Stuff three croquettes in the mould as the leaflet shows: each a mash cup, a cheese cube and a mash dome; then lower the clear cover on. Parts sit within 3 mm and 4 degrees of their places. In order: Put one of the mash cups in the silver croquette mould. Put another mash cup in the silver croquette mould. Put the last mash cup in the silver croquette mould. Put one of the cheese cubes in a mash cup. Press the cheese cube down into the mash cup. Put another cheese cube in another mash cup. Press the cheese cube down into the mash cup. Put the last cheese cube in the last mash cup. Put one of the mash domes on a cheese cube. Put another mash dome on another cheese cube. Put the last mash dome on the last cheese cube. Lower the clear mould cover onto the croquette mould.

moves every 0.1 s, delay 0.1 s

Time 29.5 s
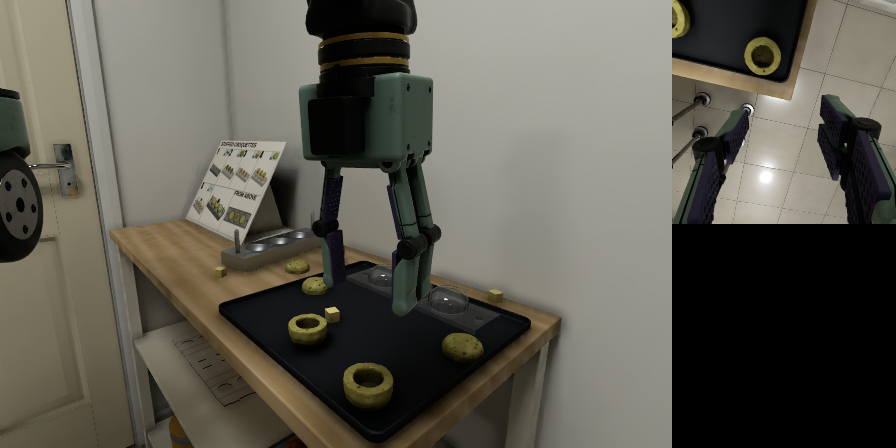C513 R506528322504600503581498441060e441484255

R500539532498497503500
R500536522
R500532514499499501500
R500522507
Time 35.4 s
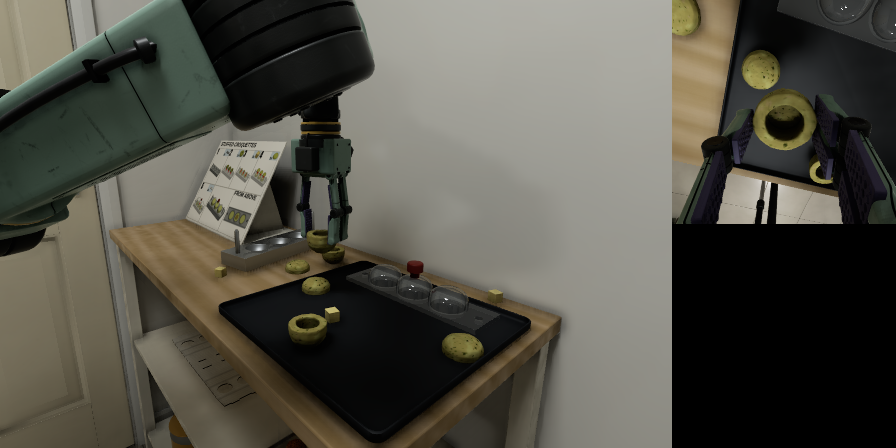C513 R493537401500600500584500446051e490484309

R485498556
R486498555501499500500
R486497554
R486497554
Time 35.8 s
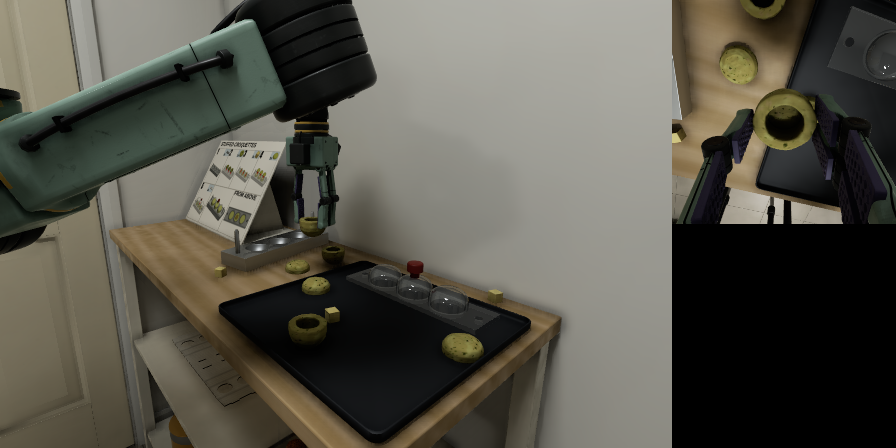C513 R488536421499600499584500447051e493482332

R485498556501499499500
R486499556
R486499554
R486498555501499500500
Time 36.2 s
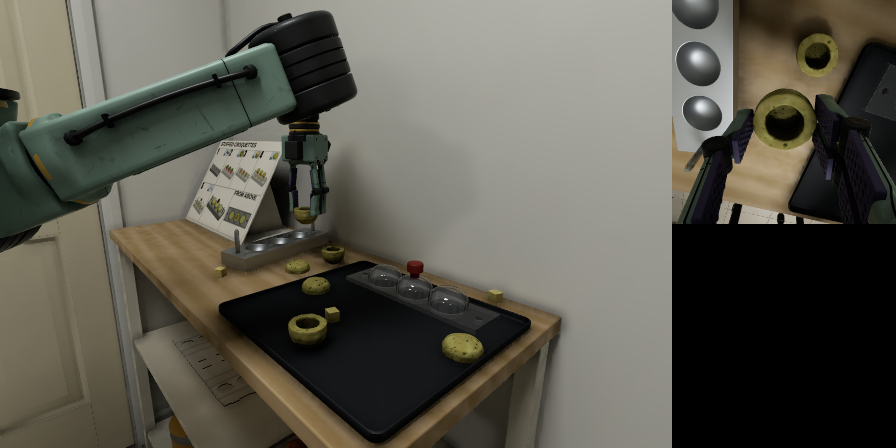C513 R482535447500600500585500447051e491482354

R486500555
R487501553
R488503546
R490504538
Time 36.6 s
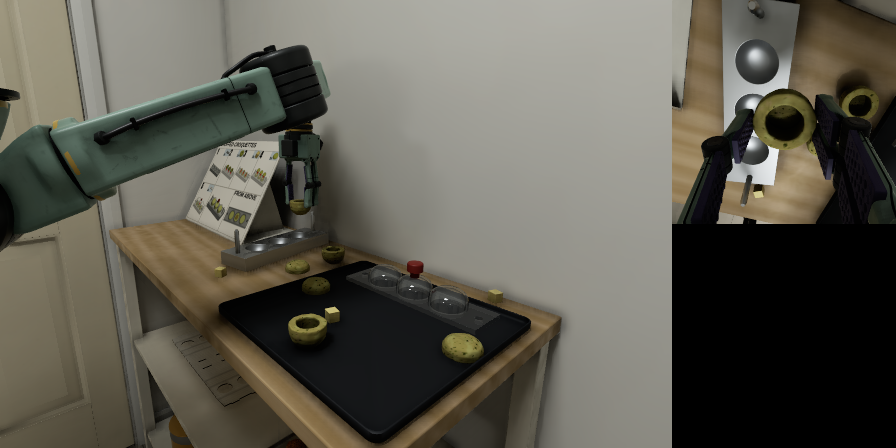C513 R477535469499600499585500448051e482485377

R495506525
R498506515
hold
R501501501
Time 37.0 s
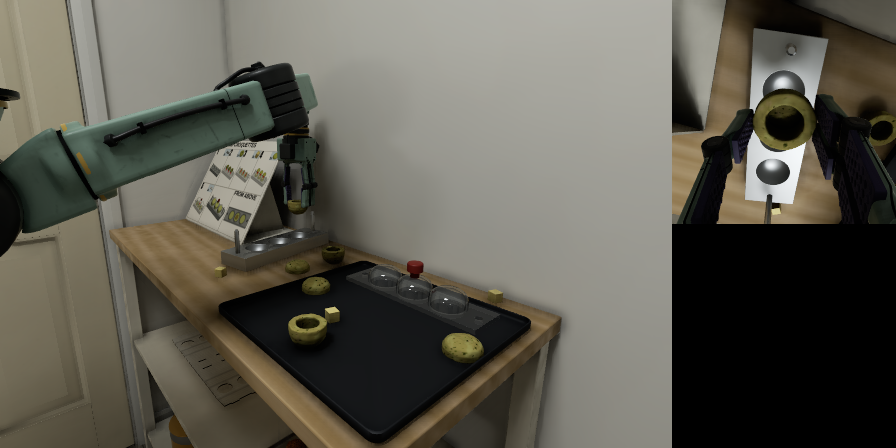C513 R475538478499600500585500448051e475488388

R501500500
hold
R500501500
R500505500
R500510500
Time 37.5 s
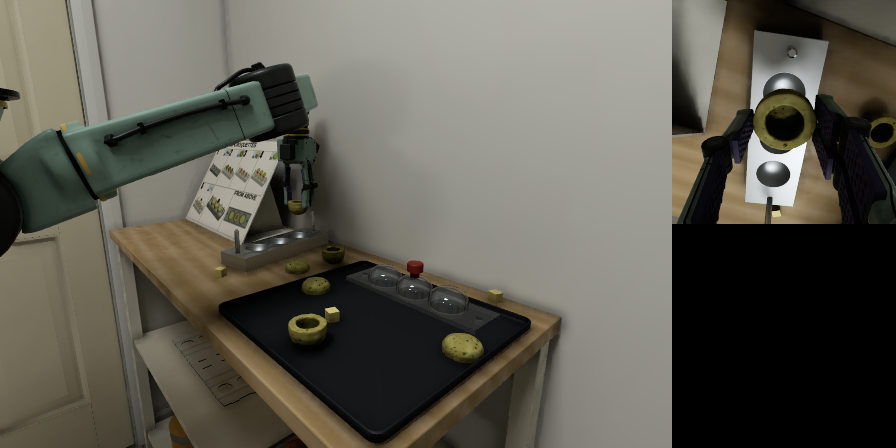C513 R475538478500600500585500448051e475488389

R500519499
R499526499
R499529500
R499528500
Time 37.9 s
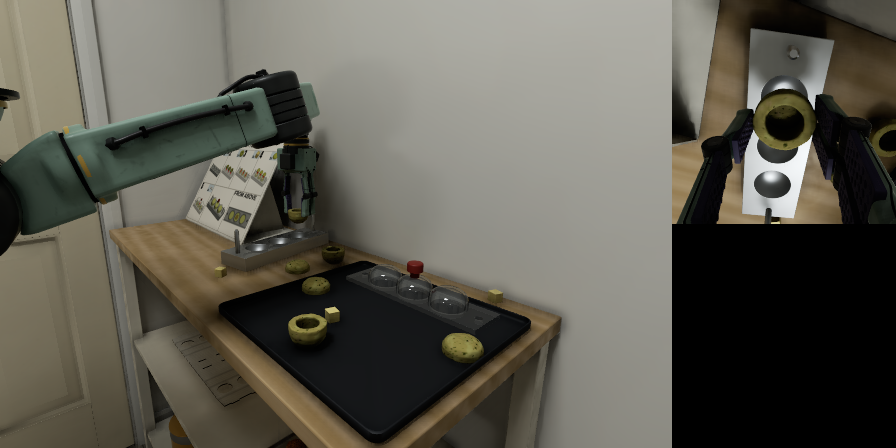C513 R475545478500600500585500448051e477491388

R500523500
R500518500
R500512500
R500506500
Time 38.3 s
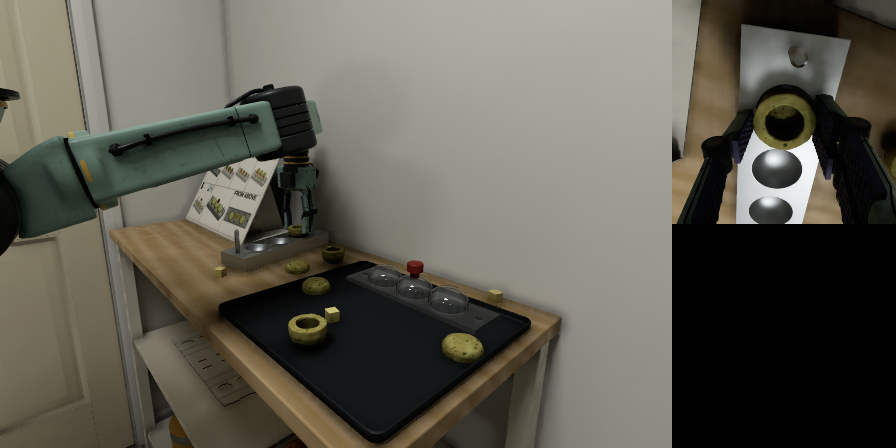C513 R475555478500600500585500448051e479495388

R500503500
R500501500500500500510
hold
hold
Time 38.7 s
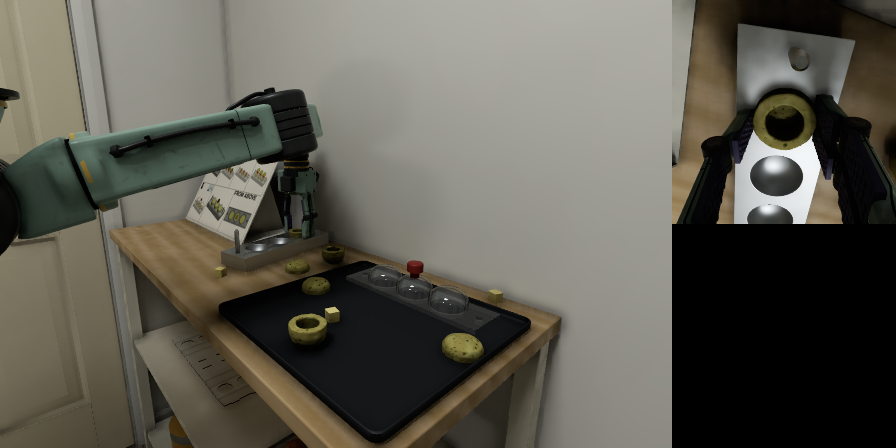C513 R475557478500600500585500448051e479496388

hold
hold
hold
R500494500
R500487500
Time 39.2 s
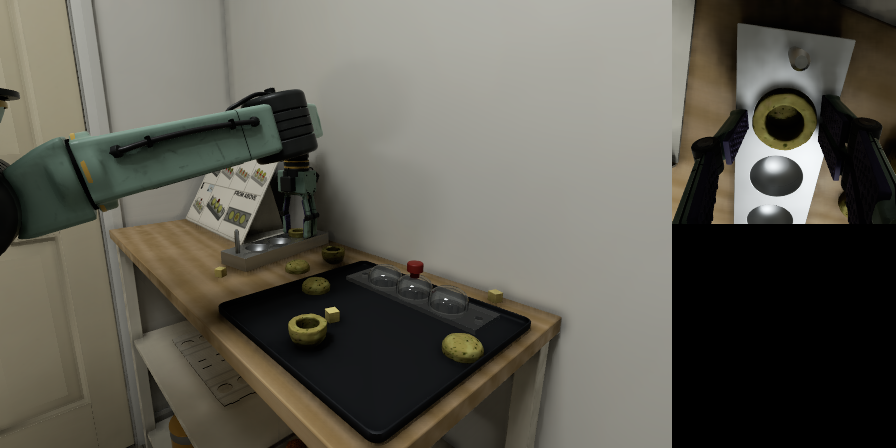C513 R475557478500600500585500448061e479496388

R501480498
R504476495
R512479486500502499500
R520486475500504500500
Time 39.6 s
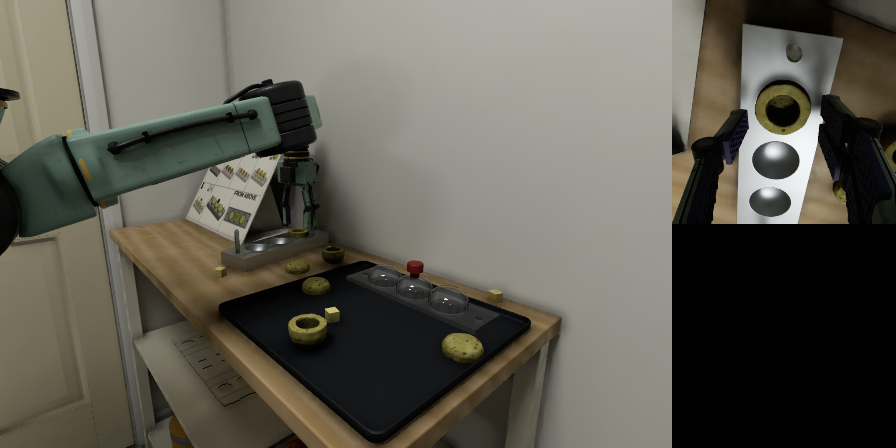C513 R475550477500600500585500448061e479493387

R528495466500506500500
R532501460499507500500
R534506458499508500500
R531508461500507501500
